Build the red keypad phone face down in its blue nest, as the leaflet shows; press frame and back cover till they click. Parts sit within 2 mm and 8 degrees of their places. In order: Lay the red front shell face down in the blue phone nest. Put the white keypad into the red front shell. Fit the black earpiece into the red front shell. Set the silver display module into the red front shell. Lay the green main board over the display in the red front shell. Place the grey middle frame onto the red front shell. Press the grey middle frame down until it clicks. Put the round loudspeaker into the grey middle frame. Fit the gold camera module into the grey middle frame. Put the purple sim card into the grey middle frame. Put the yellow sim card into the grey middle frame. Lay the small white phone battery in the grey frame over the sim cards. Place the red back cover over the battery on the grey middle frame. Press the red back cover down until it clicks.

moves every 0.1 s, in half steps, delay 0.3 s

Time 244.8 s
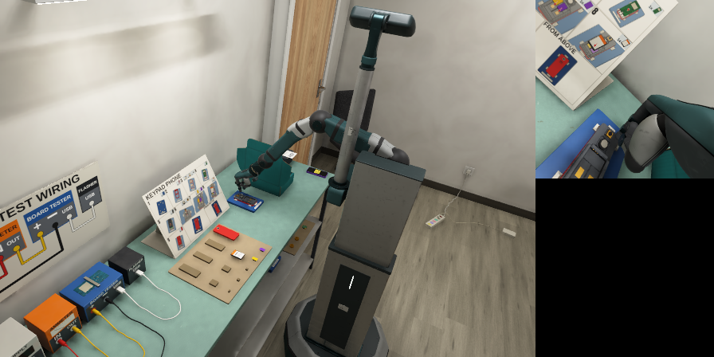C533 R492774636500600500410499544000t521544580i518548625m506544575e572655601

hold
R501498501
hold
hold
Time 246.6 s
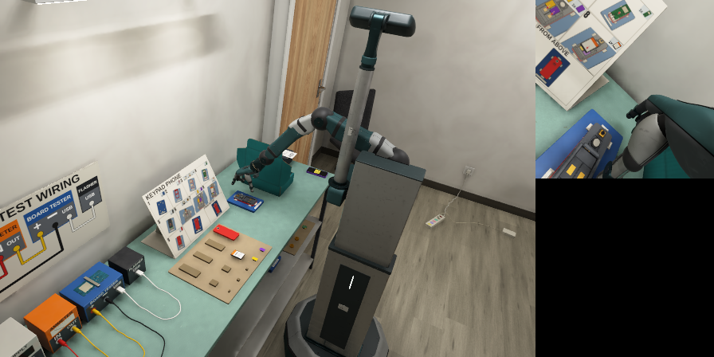C533 R493771638500600500411500545071t515488623i515604624m506544575e573652601

R516496485504500510500t500512501i500487501
R527490476507502518500t500513501
R539488468508502526500t500509497
R547484460511502531500t500511490i500493489
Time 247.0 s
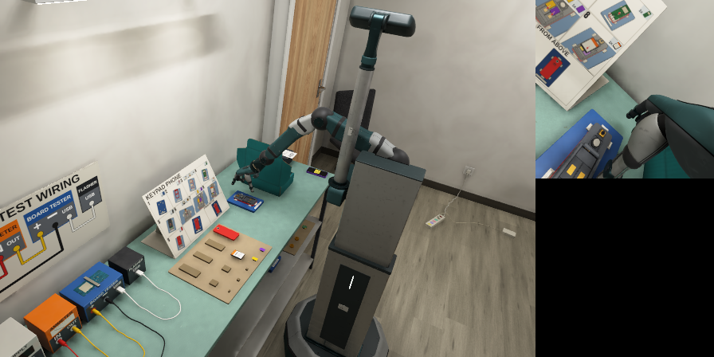C533 R494771637499600501411499545068t515490624i515602625m506544575e573651601

R551484455511500534500t501513483i501489484
R553484454512500536500t501509485i501489483
R553486454512500536500t501511490i501491490
R551488455509500535500t501511496i501490496
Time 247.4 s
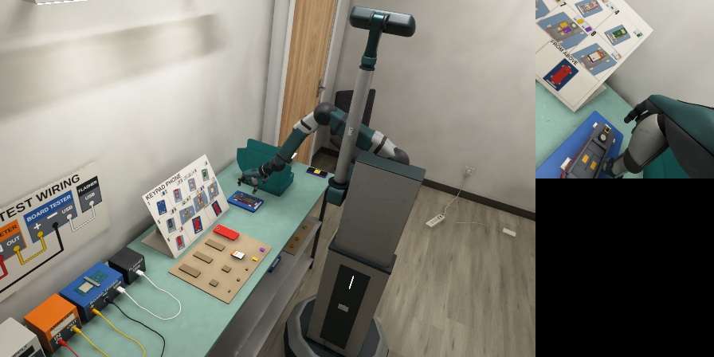C533 R500768631482598507413481546045t515507622i515588624m506544575e575645599

R549488458510500533500t500502499i500499499m500500499
R539490465507498527500t500502499i501497499m501500497
R527494473505498520500i501497500m500499500
R517498483503500514500t500502500i500495500
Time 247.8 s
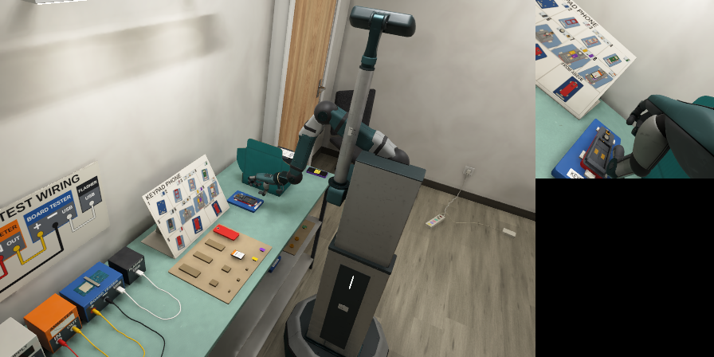C533 R511764622458589515421456543024t517520607i516574608m506544575e574644597

R510500490503500509500t500502501i500497501
R504500496501500504500t500501500
Rt500503499i500498499m500500498
Rt500500499i500499500m500501500
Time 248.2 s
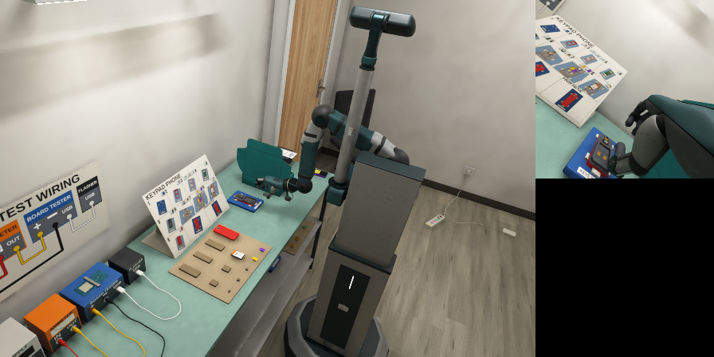C533 R516762617444581518429442541019t517522606i517570607m506543574e572648597

Rt500502500i500497499m500501499
Rt500500501i500499500m500500501
Rt500503500i500497499m500500498 B493500500
Rt501500500i500501500m500500501 B481500500
B467500500
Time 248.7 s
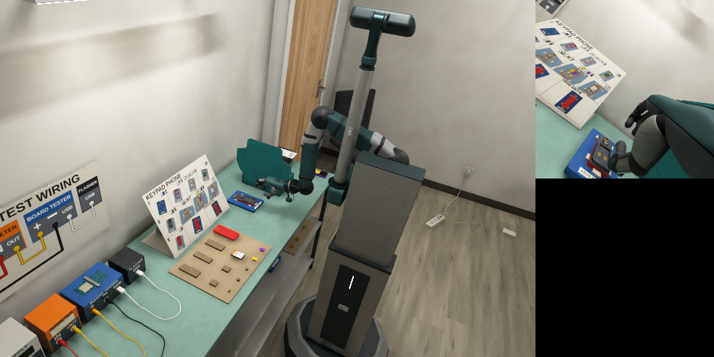C533 R517762616443580518430441540016t517524606i517568607m506544574e572649597

B456500501
B446500501
B439500501
B436500501
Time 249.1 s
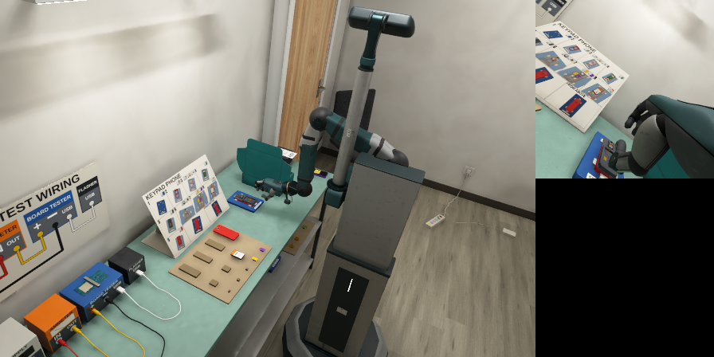C533 R514762610443580518430441540015t517526606i517567607m506543574e569649591

B436500501
B438500501
B444500501
B453500501
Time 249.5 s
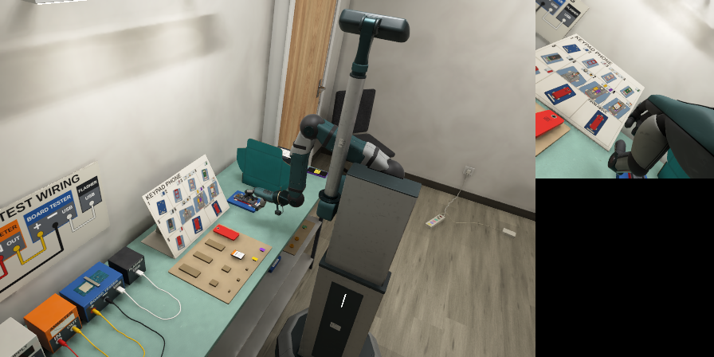C533 R502762588443580518430441540016t517525606i517568607m506544574e557649569

B465500501
B478500500
B491500500
hold
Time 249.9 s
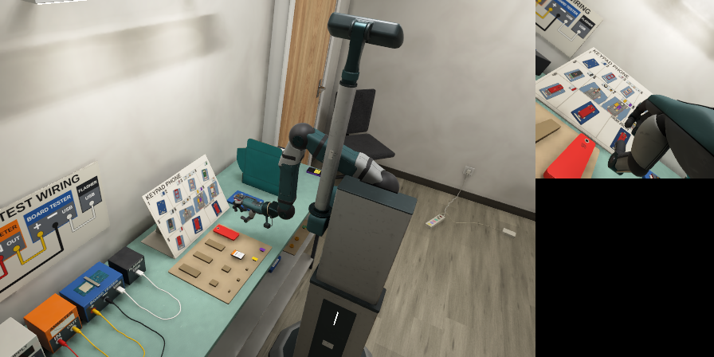C533 R491762567443580518430441540016t517525606i517568607m506544574e546649548

hold
hold
hold
hold
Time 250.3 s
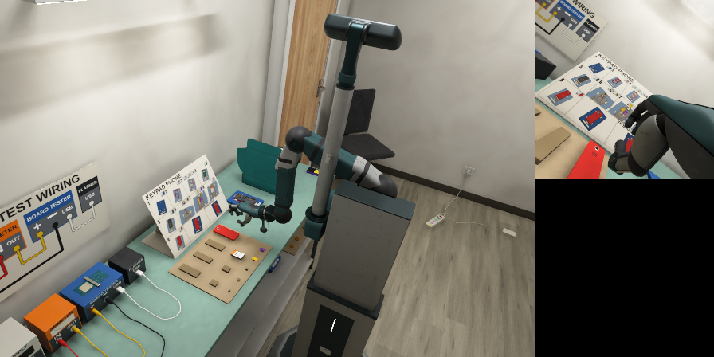C533 R488762562443580518430441540016t517525606i517568607m506544574e543649543

hold
R509502494499500496500
R520506489494500491500
R534510481490500484500
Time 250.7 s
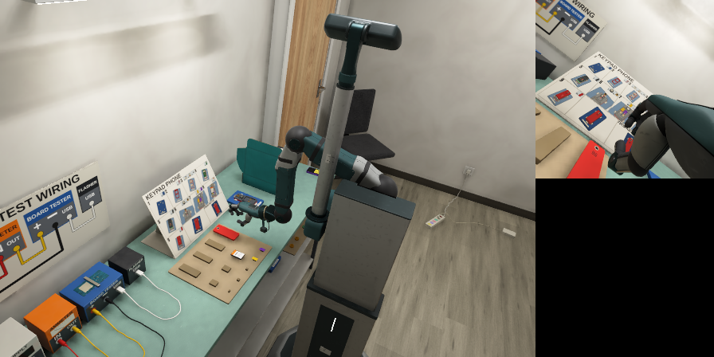C533 R488762562443580518430441540016t517525606i517568607m506544574e543649543

R547514474486500477500
R557516467483500472500
R563518464483500469500
R565520464482500467500
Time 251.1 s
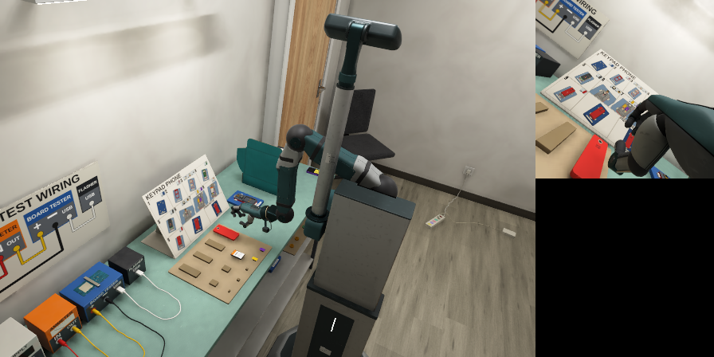C533 R492764560448584515426447542016t517525606i517568607m506544574e544647542

R565520464482500467500
R567522463483500466500
R564522463483500466500
R557526467485500470500
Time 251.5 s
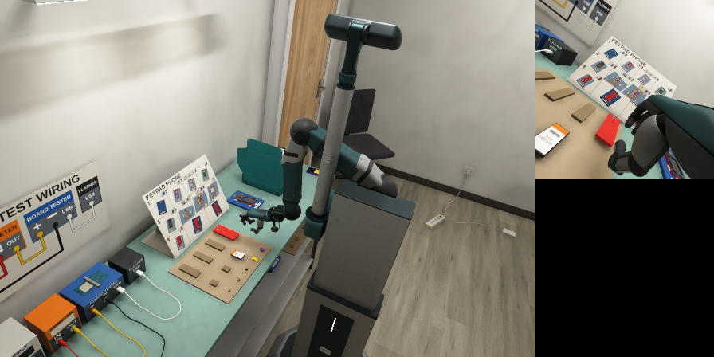C533 R505768553467594505418469547016t517525606i517568607m506544574e547639541

R548530472488500476500
R528534483493500484500
R510532493496500493500
R501524499
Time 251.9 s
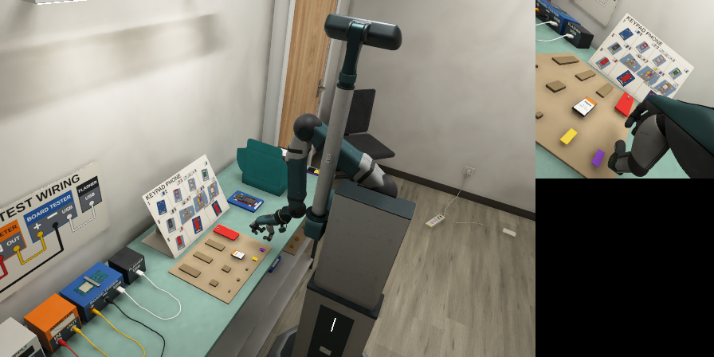C533 R520773545489599493413494549016t517525606i517568607m506544574e548635539

R500512500
R499504501
hold
hold
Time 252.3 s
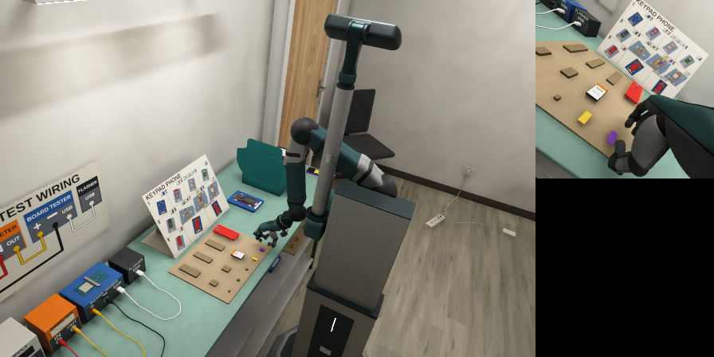C533 R524779542496599490413502550016t517525606i517568607m506544574e546639539

hold
R497510500
R494522500
R493528499
R493526499
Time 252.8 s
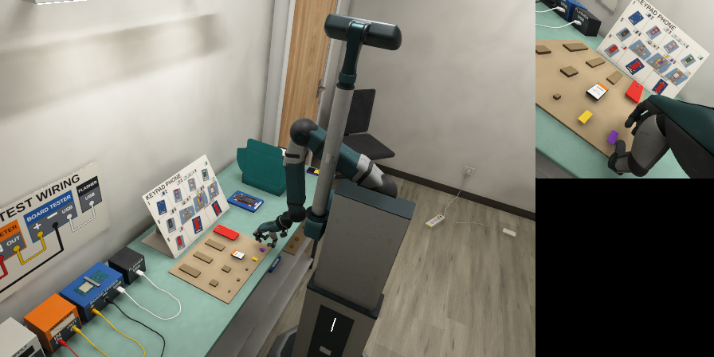C533 R523780542496599490413502550016t517525606i517568607m506544574e546640539

R496524499
R499520499
R500514500
R500508500
